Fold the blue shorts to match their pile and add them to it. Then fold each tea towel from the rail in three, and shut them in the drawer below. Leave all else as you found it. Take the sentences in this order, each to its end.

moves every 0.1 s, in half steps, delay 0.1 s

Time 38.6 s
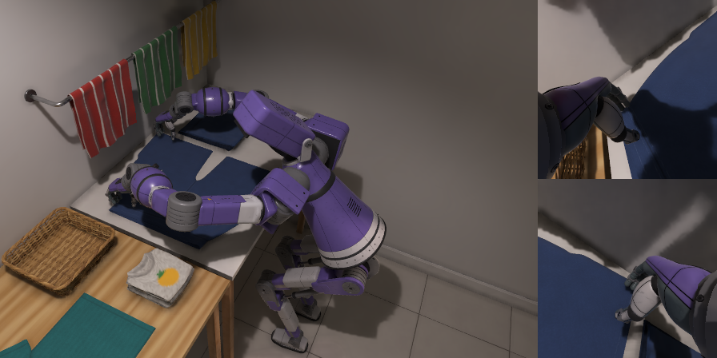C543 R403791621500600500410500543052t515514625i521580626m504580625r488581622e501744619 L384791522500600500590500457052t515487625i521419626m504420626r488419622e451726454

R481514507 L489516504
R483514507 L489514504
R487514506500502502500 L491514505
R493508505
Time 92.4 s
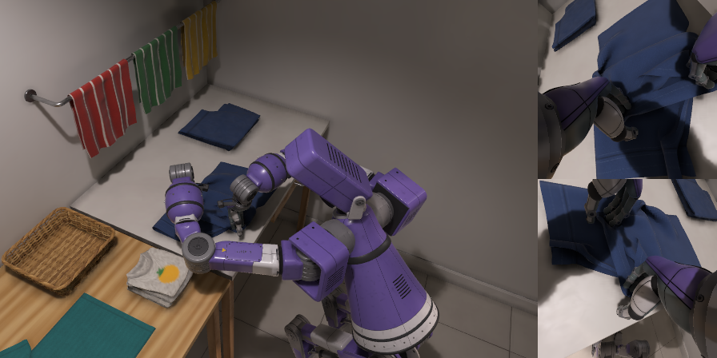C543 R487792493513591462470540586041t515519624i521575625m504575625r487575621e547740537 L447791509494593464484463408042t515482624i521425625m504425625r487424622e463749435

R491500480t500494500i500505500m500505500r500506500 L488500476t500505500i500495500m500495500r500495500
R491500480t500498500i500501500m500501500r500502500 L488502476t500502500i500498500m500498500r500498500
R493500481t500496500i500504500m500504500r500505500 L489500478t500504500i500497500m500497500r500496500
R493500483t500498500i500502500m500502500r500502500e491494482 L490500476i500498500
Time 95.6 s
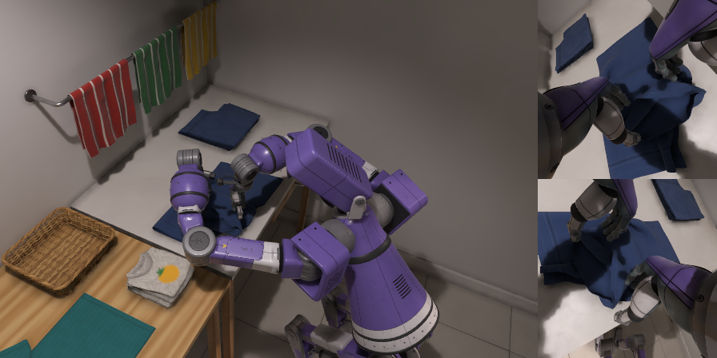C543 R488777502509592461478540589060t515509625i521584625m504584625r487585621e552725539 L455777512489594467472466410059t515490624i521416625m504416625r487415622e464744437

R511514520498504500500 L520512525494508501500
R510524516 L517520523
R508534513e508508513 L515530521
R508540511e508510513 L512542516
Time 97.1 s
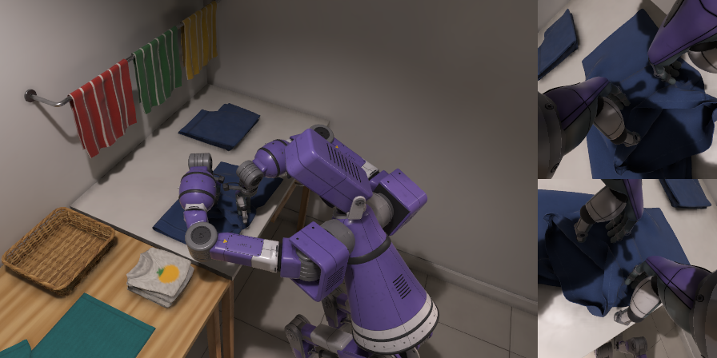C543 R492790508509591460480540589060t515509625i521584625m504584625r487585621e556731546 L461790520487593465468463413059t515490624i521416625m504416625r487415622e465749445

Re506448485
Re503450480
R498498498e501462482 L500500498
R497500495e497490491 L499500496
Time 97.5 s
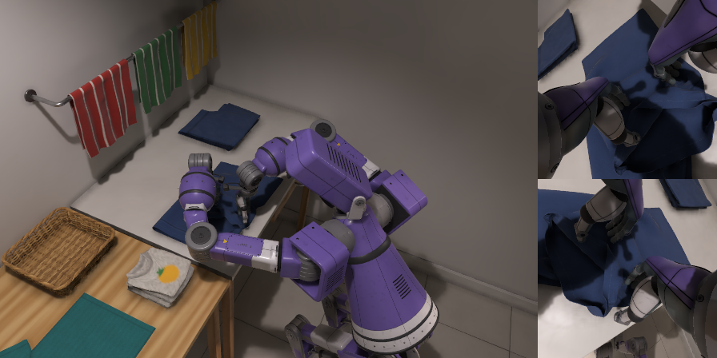C543 R492790508509591461480540589060t515509625i521584625m504584625r487585621e557723544 L461790520487593465468463413059t515490624i521416625m504416625r487415622e464749445

R495502491e495504495 L493500491
R496502487500498500500e492498489 L492500487
R493500483e490494484 L489500482
R491502480e487498482 L487500478
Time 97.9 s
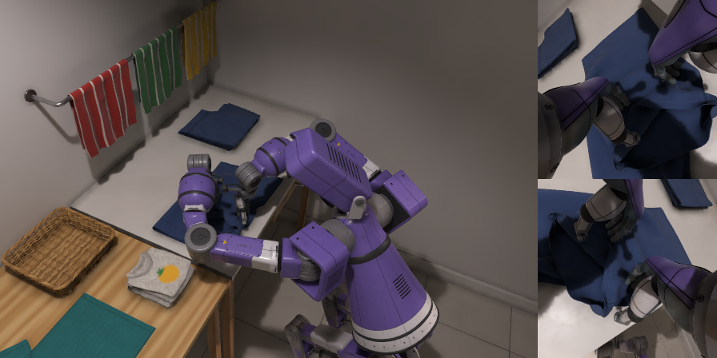C543 R491790506509592461479540589060t515509625i521584625m504584625r487585621e555721541 L460790518487593465468463413059t515490624i521416625m504416625r487415622e464749443

R489502478500498500500 L486500475
R490502476 L486500475
R490502476500498500500 L486500475e498492475
R490502474 L484500473
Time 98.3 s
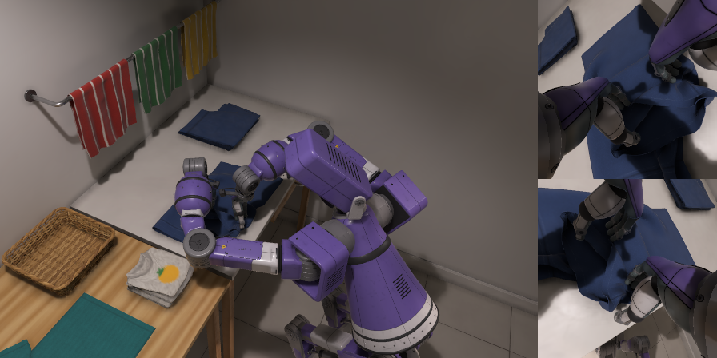C543 R489791501509592461478540589060t515509625i521584625m504584625r487585621e552721537 L457790513487593465468463413059t515490624i521416625m504416625r487415622e463749438

R490502476498498500500 L484500473
R490502476 L486500475
R490502476500498500500 L486500475
R490502474500498500500 L484500475
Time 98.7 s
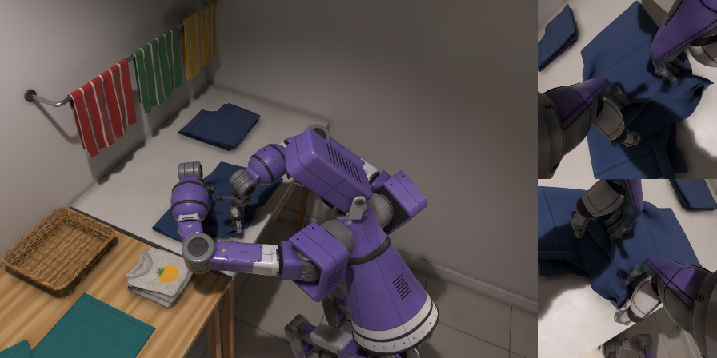C543 R487791496510591460477541588060t515509625i521584625m504584625r487585621e549723533 L454790508487593465468463413059t515490624i521416625m504416625r487415622e463749433

R490502474498496500500 L484500473
R488504472496496499500 L484500473
R486502472496496499500 L484500473
R487502468496496499500e488502476 L481500469
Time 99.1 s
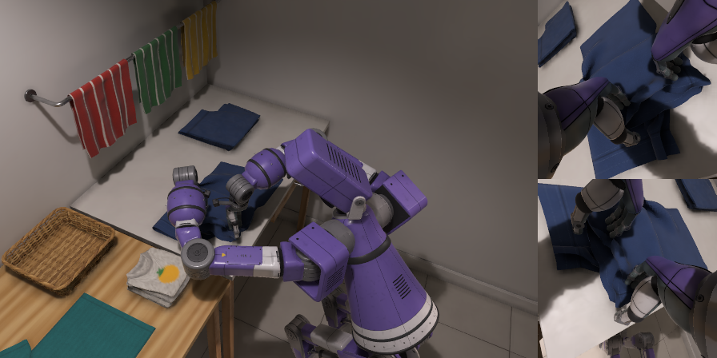C543 R485791491511591460475542587060t515509625i521584625m504584625r487585621e547724530 L451790503487593465468463413059t515490624i521416625m504416625r487415622e463749429

R487502470498496500500 L481500467
R488502472498496500500 L481500467
R490502474496496499500 L483502469
R489502478496496499500 L483500469
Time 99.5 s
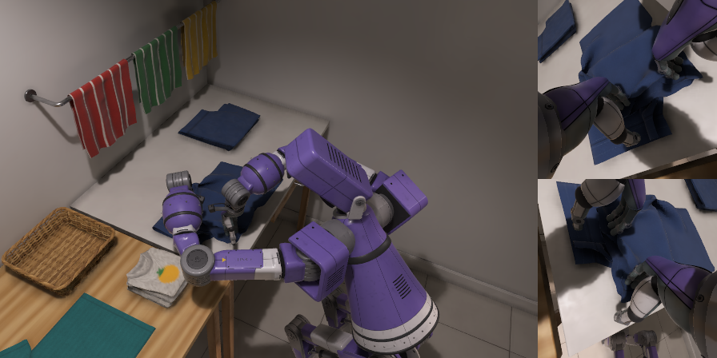C543 R482792484513590458473544586060t515509625i521584625m504584625r487585621e544725525 L447790496487593465468463413059t515490624i521416625m504416625r487415622e464749424

R493502483496494499500 L484500473
R496500489 L486500475
R497498493498498500500 L489500482
R498494498500498500500 L490500486
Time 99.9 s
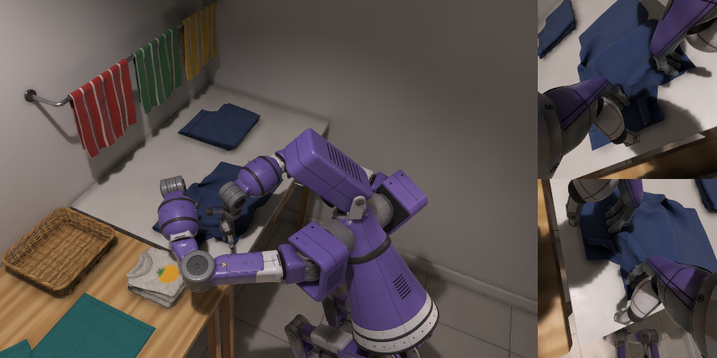C543 R480792480515589456470546584060t515509625i521584625m504584625r487585621e543727522 L443790489487593465468463413059t515490624i521416625m504416625r487415622e464749419

R500490500502498500500 L493498493
R500484500504500501500 L496494497502500498500
R500478500504500501500e498500498 L498486500504500499500
R498472502504500503500e499506504 L498478500504500499500
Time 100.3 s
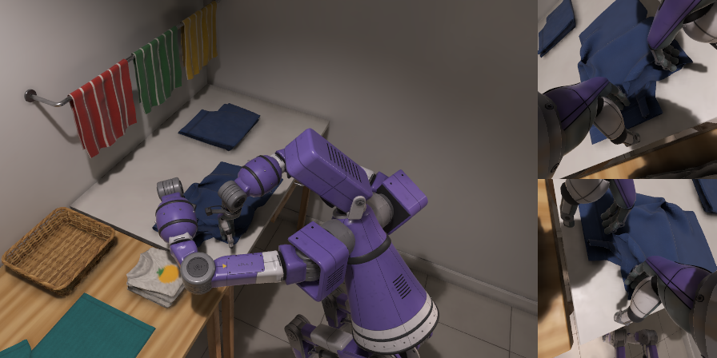C543 R480789480516589458470545584060t515509625i521584625m504584625r487585621e543726522 L442789488488593466468464412059t515490624i521416625m504416625r487415622e465749418

R497470504504500503500e499510506 L498472500504500499500
R499468504504500501500e500500500 L500468500504500499500
R499468504504500501500e504494501 L498466500504500499500
R499472504e502496500 L498470500504500499500
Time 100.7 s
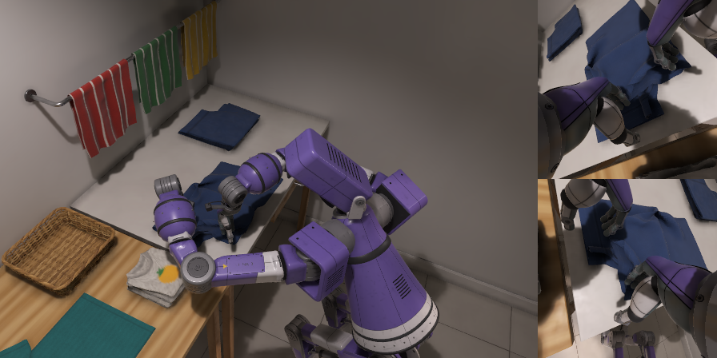C543 R480783481514591460469542585060t515509625i521584625m504584625r487585621e543726522 L442783488488594469468467411059t515490624i521416625m504416625r487415622e465747418

R499476506502500500500 L500474500
R499484504 L500482500
R500490502 L500488500
hold
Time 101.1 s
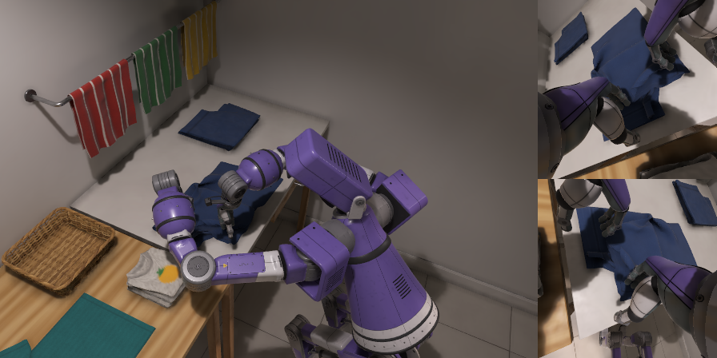C543 R480778482514591461469541586060t515509625i521584625m504584625r487585621e543725522 L442778488489595471468469411059t515490624i521416625m504416625r487415622e465746418

R500498500
hold
hold
R505498509502502500500 L502498510502500498500
R511496520504502503500t500501500r500499500 L505496523i500501500m500501500r500501500
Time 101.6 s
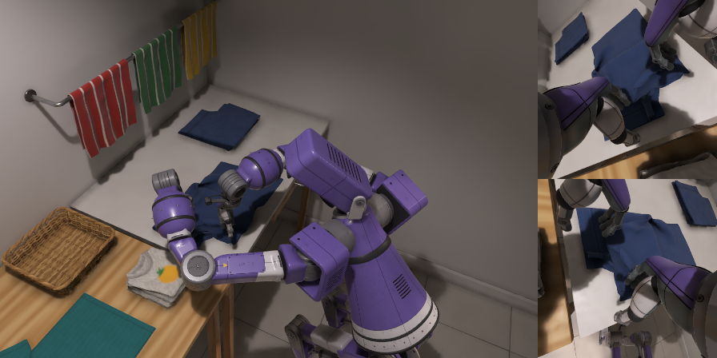C543 R480778482514591461469541586060t515509625i521584625m504584625r487585621e543725522 L442778488489595470468468411059t515490624i521416625m504416625r487415622e465746418

R515494531506504503500t500505500i500497500m500498500 L509494536504498499500
R520492540506504501500t500502500i500498500r500498500 L511492546504496499500t500499500i500502500m500502500r500502500
R525490550508506501500t500505500i500497500 L515492557504494499500t500494500i500502500m500501500r500501500
R529490559508506501500t499500500i500499500m500498500r500498500 L518492568506494499500t500498500m500502500r500502500e497488542
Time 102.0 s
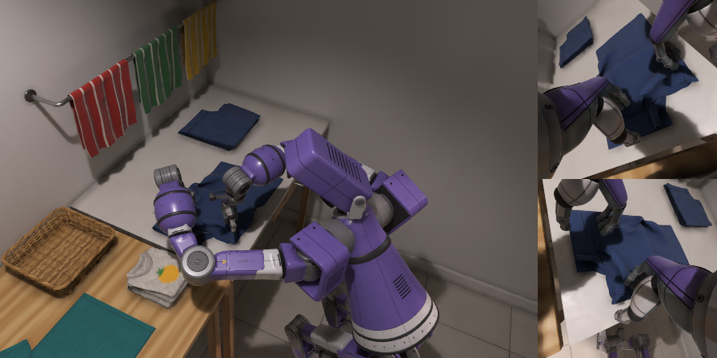C543 R483777488512593464471538588055t515512625i521582625m504583625r487584621e546723527 L443777495491596473468471410058t515490624i521417625m504417625r487416622e464746423

R533492564510506502500t500503500i500498500m500499500 L519492574506494499500t500495500i500503500e498488550
R535492564510506502500t500499500i500499500m500498500r500498500 L519492574506494499500t500500501i500501500m500502500r500502500
R533494562510508502500t500504500i500497500 L519496572509494497500t500496500i500502500m500501500
R533496562510508502500t500501500i500499500m500498500r500498500e538484540 L519498572509494497500t500501500m500502500r500502500
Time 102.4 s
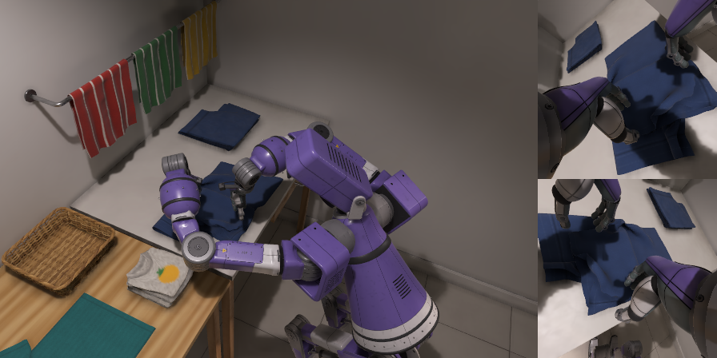C543 R489775501509595470474531591052t515514625i521580625m504582625r487582621e553720537 L447775510493597476472475407051t515486624i521420625m504419625r487418622e463744434

R533496564510506504500t500504500i500498500e539484538 L519498574508494499500t500497499i500502500m500501500
R533496564510506504500t500500499m500498500r500498500e540488539 L519498572506494499500t500501500m500502500r500502500
R533498562510508502500t500503500i500497500e537492534 L521498572506494499500t500496500i500502500m500501500
R533500562510508502500t500499500i500499500m500498500r500498500e537492532 L519498572508494499500t500499500m500502500r500502500
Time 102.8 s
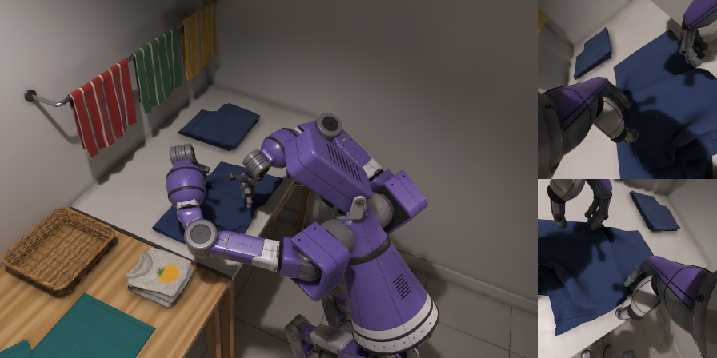C543 R497774516505597477479523595047t515517624i521578625m504579625r487579621e563717547 L452774528496598481477481405048t515484624i521422625m504421625r487421622e465744449

R533500562510508502500 L519500570508494499500t500496500i500502500m500501500
R535500564510508502500t500499500 L521500572509494497500t500501500i500501500m500501500
R534504566510508500500 L523502574509494497500m500501500
R536506570510508500500 L522504578508494499500i500499500
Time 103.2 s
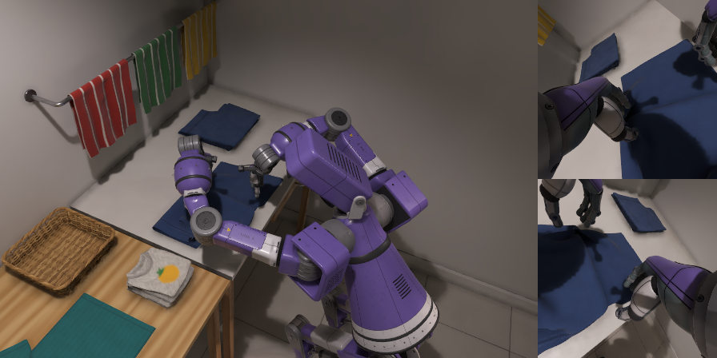C543 R504774530502599484484516598046t515516624i521577625m504578625r487578622e572717554 L456774544498599487481487403045t515482624i521423625m504422625r487422622e469744460

R539510575510510500500e546500529 L524508583508494501500
R541514577510510502500e550502530 L525512587508494501500
R539518573510510502500e546506527 L527516587508494499500
R536522566510508500500e541510525 L525520583508494499500
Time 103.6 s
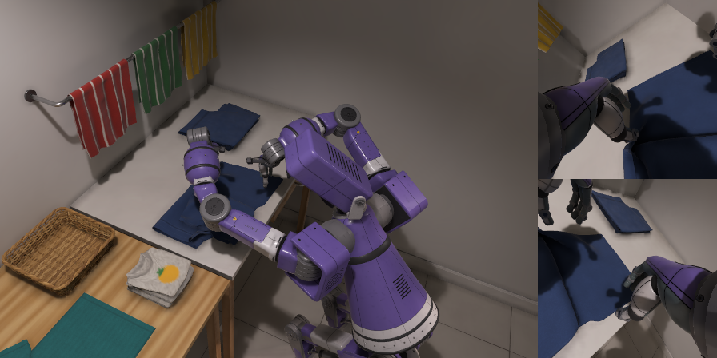C543 R511776544501600491490510599046t515517624i521577625m504578625r487578622e580717559 L461776559499600491484491402046t515483624i521422625m504423625r487422622e474744471

R533524560510510500500e535512522 L522526576510494500500
R528526551510510502500e526512516 L518528564510494500500
R521530536508508501500 L513530547508494499500
R513534520506506499500 L510532530506496501500
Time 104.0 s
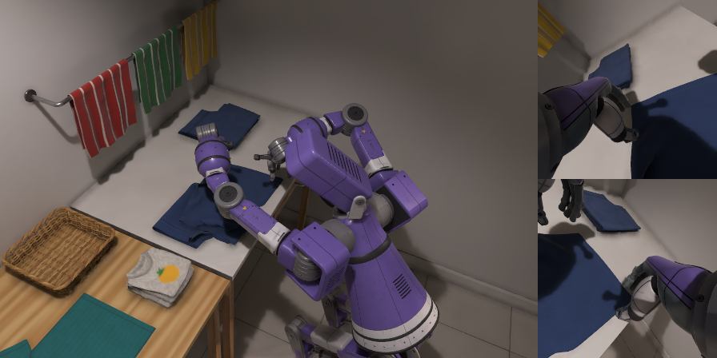C543 R518781558500600497497503600046t515517624i521577625m504578625r487578622e587719564 L466781575501600497489497401046t515484624i521422625m504423625r487422622e484745484

R508542511 L505542517504498501500
R503546505 L503546509
R502542502 L501542504
R500530500 L502530502
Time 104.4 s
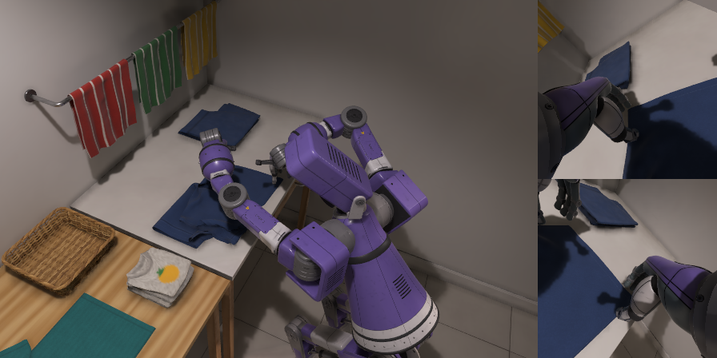C543 R521790561500600500500500600046t515517624i521577625m504578625r487578622e587724566 L467789580501600500491500400046t515484624i521422625m504423625r487422622e486749487

R502516500 L500518500
hold
R500500500
hold
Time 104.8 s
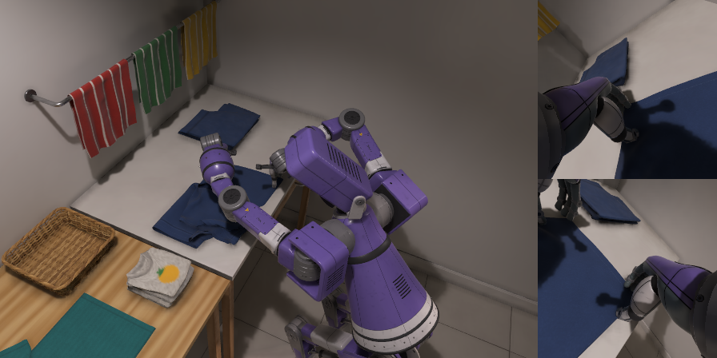C543 R521794561500600500500500600046t515517624i521577625m504578625r487578622e587726566 L468794580501600500491500400046t515484624i521422625m504423625r487422622e486752487

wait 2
L500502500
R500504500 L500504500
R500506500 L500506500
R500508500 L500506500
R500508500 L500508500
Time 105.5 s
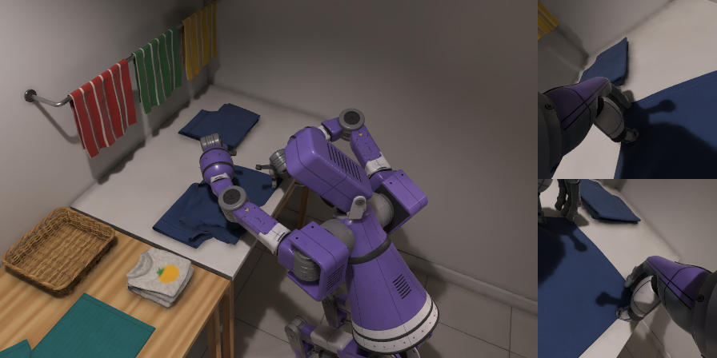C543 R521795561500600500500500600046t515517624i521577625m504578625r487578622e587727566 L468794580501600500491500400046t515484624i521422625m504423625r487422622e486752487

R500508500 L500508500
R500506500 L500506500
R500506500 L500506500
R500506500 L500508500
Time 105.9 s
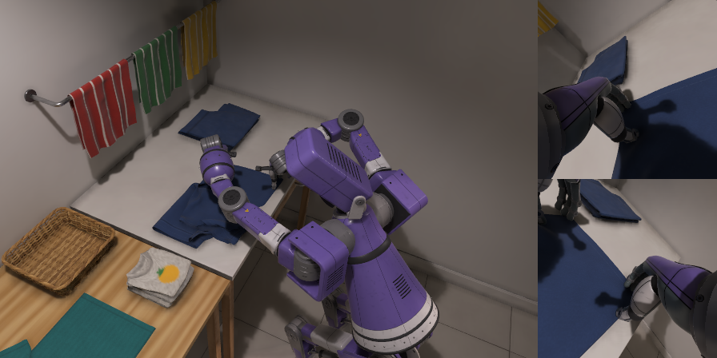C543 R521796561500600500500500600046t515517624i521577625m504578625r487578622e586727566 L468796580501600500491500400046t515484624i521422625m504423625r487422622e486753487

R500506500 L500508500
R500506500 L500506500
R500508500 L500506500
R500508500 L500508502
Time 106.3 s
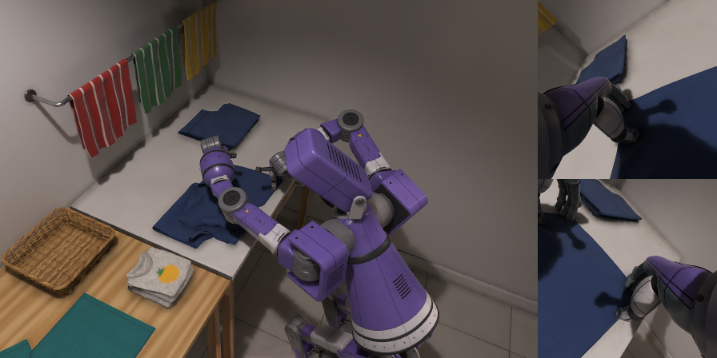C543 R521797561500600501500499600046t515516624i521577625m504577625r487578622e586728567 L468797580501600500491501400046t515484624i521422625m504423625r487422622e486754487

R500508500500500500500
Rt500503500i500498500m500499500r500495500 L500508500t500497500i500502500r500504500
Rt500511499i500494500m500497500r500494500 L500508500t501488499i500506500m500502500r500506500
R500506500t501518497i500490498m500495499 Lt502480496i500510498m500505499
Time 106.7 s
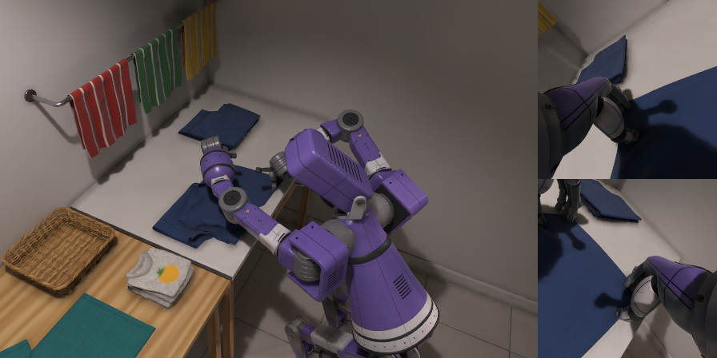C543 R521797561500600501500499600046t515516624i521577625m504577625r487577622e586728567 L468797580500600501491501400046t515484624i521423625m504423625r487423622e486754487

Rt501518496i500489498m500494499r500497500 Lt502479496i500511498m500506499r500503500
Rt501514497i500490498m500494499r500496500 Lt501485496i500511498m500507499r500504500
Rt500504500i500495500m500496500r500495500 Lt500496500i500506500r500505500
R500506498t500497502i500499501r500495500 L498506498t499503502i500502501m500502501r500506500
